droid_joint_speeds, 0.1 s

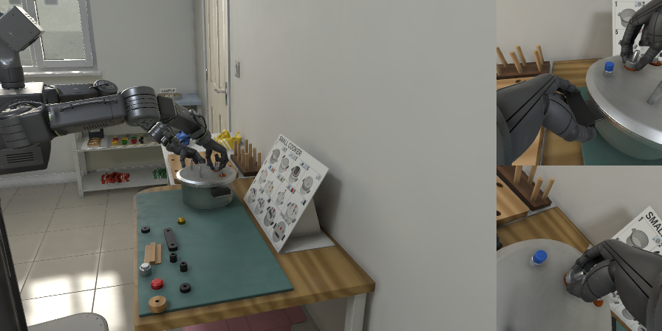R joints 101 17 -120 74 71 -51 74, 661 -72 133, -2 0 -100, 100 -5 -2, 17, tips 13 24 104, 19 55 105, 5 53 105, -8 34 51, -17 33 46. L joints 90 35 -118 89 43 -15 109, 611 54 90, 0 -64 -77, -100 -1 1, 61, tips 12 -10 104, 18 -83 105, 3 -84 105, -11 -81 102, -23 -79 90. Torso joints 712. Base. Camera 184 -1386 624, 40 86 -33, 91 -42 0

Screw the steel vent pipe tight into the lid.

[-0.31, -0.71, 0.16, -1.13, 0.35, -1.28, 1.23, 0.88, -0.004, -0.138, 0.039, 0.010, 0.051, 0.021, 0.000, 0.052, 0.021, 0.002, -0.002, 0.009, -0.001, 0.000, 0.019, 0.00, 0.00, 0.00, -0.01, 0.01, 0.00, 0.00, 0.44, 0.000, 0.000, 0.000, 0.000, 0.000, 0.000, 0.000, 0.000, 0.000, 0.000, 0.000, 0.000, 0.000, 0.000, 0.000, 0.000, 0.000, 0.000, 0.00]
